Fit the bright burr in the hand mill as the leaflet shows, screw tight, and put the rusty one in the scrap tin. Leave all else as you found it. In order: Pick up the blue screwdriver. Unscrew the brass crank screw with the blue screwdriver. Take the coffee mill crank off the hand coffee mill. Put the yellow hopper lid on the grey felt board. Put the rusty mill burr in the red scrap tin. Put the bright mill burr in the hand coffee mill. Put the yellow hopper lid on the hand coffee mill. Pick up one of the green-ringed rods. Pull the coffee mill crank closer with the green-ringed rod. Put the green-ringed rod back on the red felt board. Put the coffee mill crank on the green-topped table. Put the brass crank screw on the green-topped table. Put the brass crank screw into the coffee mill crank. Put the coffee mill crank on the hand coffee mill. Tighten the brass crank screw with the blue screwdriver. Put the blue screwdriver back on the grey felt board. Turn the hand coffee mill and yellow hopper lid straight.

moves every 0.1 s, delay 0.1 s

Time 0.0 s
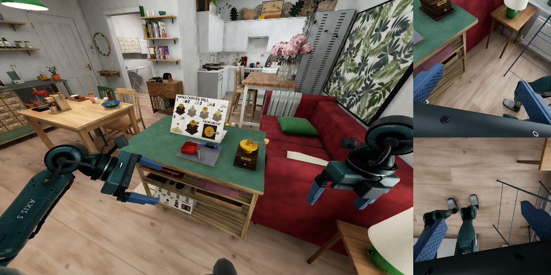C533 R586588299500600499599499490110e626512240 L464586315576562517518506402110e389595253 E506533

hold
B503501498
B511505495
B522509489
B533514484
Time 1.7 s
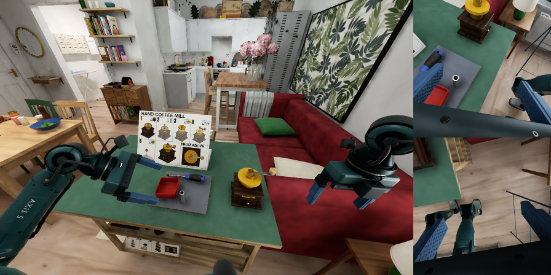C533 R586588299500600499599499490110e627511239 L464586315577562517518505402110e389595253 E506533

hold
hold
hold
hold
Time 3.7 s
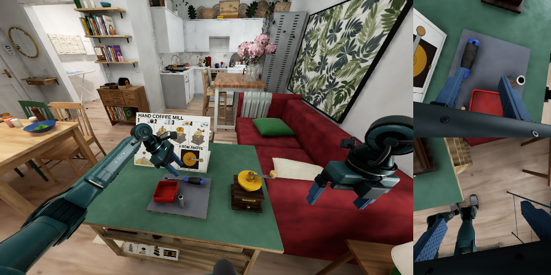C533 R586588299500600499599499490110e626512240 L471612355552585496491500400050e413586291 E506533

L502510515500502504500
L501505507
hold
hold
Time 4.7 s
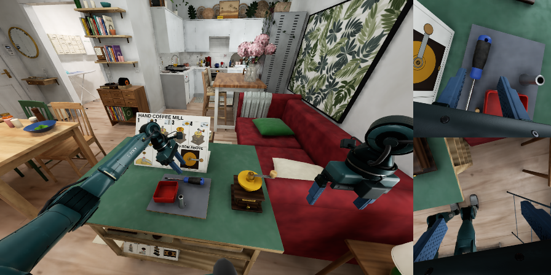C533 R586588299500600499599500490110e626512240 L472617359548587495489500401047e417585294 E506533

L505531502500502500500
L506535502500502499500
L506533503
L504528502501501500500
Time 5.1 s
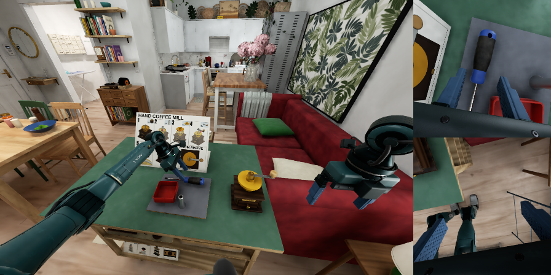C533 R586588299500600499599500490110e626512240 L475630360549587493486500401047e421588294 E506533

L501522501
L500515500
L500508500500500500500
L500503500
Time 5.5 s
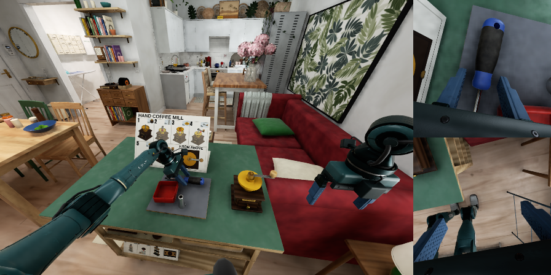C533 R586588299500600499599500490110e626512240 L475638360549587493485500401047e423589293 E506533

L500501500
hold
L500500500500500500460
L500500500500500500460
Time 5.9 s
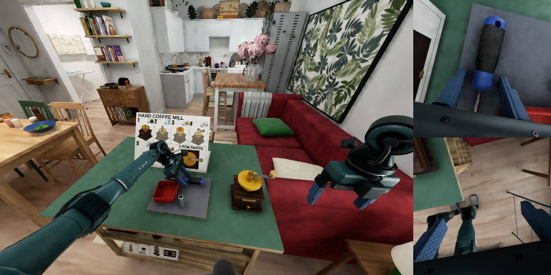C533 R586588299500600499599500490110e626512240 L475638360549587493485500401044e423589293 E506533

L500500500500500500460
L500500500500500500465
hold
hold
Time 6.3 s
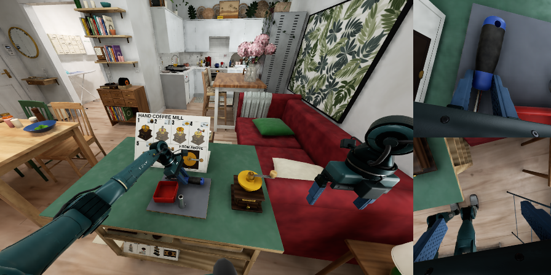C533 R586588299500600499599500490110e626512240 L475638360549587493485500401026e423589293 E506533

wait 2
L500496500
L500491500e501500500
L501482499e499499500
L502473497500500498500
R497499500499502501500 L503463494499500497500
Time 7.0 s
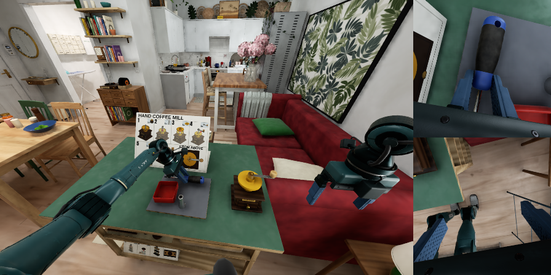C533 R586588299500600499599500490110e626512240 L476633360549587493485500401026e422589293 E506533

R494497500498504503460 L506456491499500495500
R489494501496507505460 L508452489499500493500
R485491502495510506460 L508450488499500492500
R481489503494513508460 L509450487499500492500e496497501
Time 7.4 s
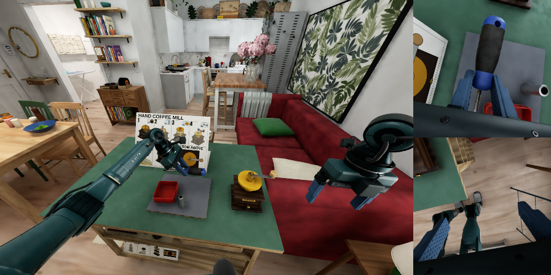C533 R582586299495600495598504482093e625510243 L478615356556583492486501401026e417586293 E506533

R479488503493514509467 L510451485498500493500
R479489503492515510500 L513455480498500493500
R478488503493515510500 L515460476499499493500
R478488503493514509500 L519466470499499492500
